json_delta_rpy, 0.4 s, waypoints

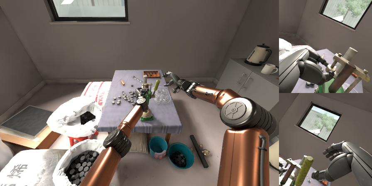R 734 -188 463, 55 53 -64, 72 9 69, 50, tips 12 8 105, 18 71 105, 3 71 105, -10 72 102. L 820 -48 331, 81 -54 -23, -55 -83 0, 5, tips 12 -28 103, 13 -55 104, 5 -36 59, -8 -35 53. Camera 67 -3 880, 79 -2 -62, -2 -100 0

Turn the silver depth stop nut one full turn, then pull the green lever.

{"right": {"position": {"x": -0.1, "y": 0.9, "z": 0.0}, "rotation": {"roll": 0.7, "pitch": 0.2, "yaw": -0.3}, "thumb": {"thumb_x": -0.1, "thumb_y": -0.3, "thumb_z": 0.0}, "index": {"index_x": 0.0, "index_y": 0.2, "index_z": -0.3}, "middle": {"middle_x": 0.0, "middle_y": -0.1, "middle_z": -0.5}, "ring": {"ring_x": 0.0, "ring_y": -0.2, "ring_z": 0.0}}, "left": {"position": {"x": 0.3, "y": 1.6, "z": 0.7}, "rotation": {"roll": 0.0, "pitch": 0.0, "yaw": 0.1}, "grip": 0.00, "thumb": {"thumb_x": 3.9, "thumb_y": -27.3, "thumb_z": -12.7}, "index": {"index_x": 5.4, "index_y": 28.3, "index_z": -13.0}, "middle": {"middle_x": -0.1, "middle_y": -0.2, "middle_z": -0.7}, "ring": {"ring_x": 0.0, "ring_y": 0.4, "ring_z": -0.2}}}
